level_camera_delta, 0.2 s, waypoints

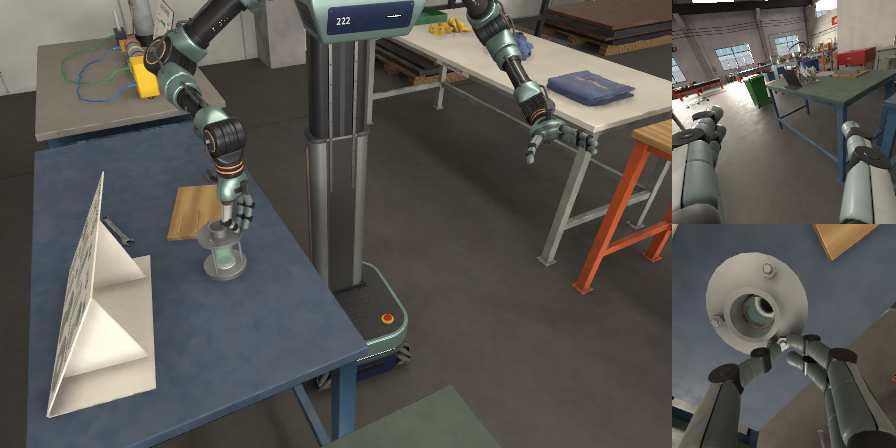R -235 681 903, 0 100 0, 42 0 91, 5, tips 0 -12 146, 12 11 147, -12 10 146. L 564 561 1046, -5 7 -100, -96 28 7, 126, tips 0 75 145, 12 -74 147, -12 -74 147. Base. Camera 808, 0 60 80, 100 0 0

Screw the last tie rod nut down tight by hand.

R498500499500543500495t500504499i500493497m500500500 L500500500 B500500501
